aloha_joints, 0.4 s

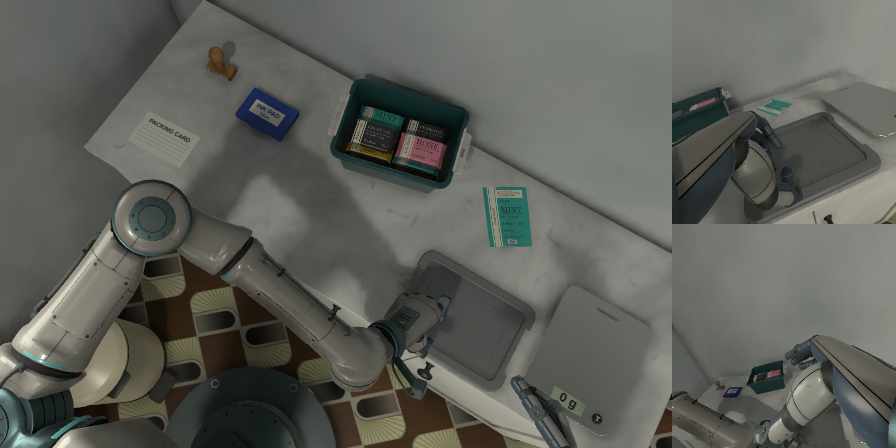R joints 150 107 72 129 99 73 -149, 404 -223 407, 10 83 -55, 99 -3 13, 93, tips 15 -10 122, 21 103 119, 4 105 123, -13 105 119, -28 101 98. L joints 101 10 65 104 21 70 -67, 514 -153 63, 14 -42 -90, -99 -13 -9, 12, tips 17 -25 104, 17 -70 105, 6 -36 86, -9 -31 78, -18 -32 70. Torso joints 765. Camera 341 -68 1010, 22 17 -96, 62 -78 0
[1.757, 0.182, 1.133, 1.821, 0.366, 1.223, -1.164, 0.13, 0.017, -0.025, 0.104, 0.017, -0.070, 0.105, 0.006, -0.036, 0.086, -0.009, -0.031, 0.078, -0.018, -0.032, 0.070, 2.610, 1.867, 1.249, 2.256, 1.721, 1.276, -2.604, 1.00, 0.015, -0.010, 0.122, 0.021, 0.103, 0.119, 0.004, 0.105, 0.123, -0.013, 0.105, 0.119, -0.028, 0.101, 0.098, 0.765]

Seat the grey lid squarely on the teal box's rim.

[1.670, 0.051, 1.112, 1.724, 0.360, 1.224, -1.122, 0.14, 0.018, -0.025, 0.105, 0.017, -0.071, 0.106, 0.007, -0.036, 0.086, -0.009, -0.031, 0.078, -0.018, -0.032, 0.070, 2.610, 1.867, 1.249, 2.257, 1.721, 1.275, -2.603, 1.00, 0.015, -0.010, 0.122, 0.021, 0.103, 0.119, 0.004, 0.105, 0.123, -0.013, 0.105, 0.119, -0.028, 0.101, 0.098, 0.765]
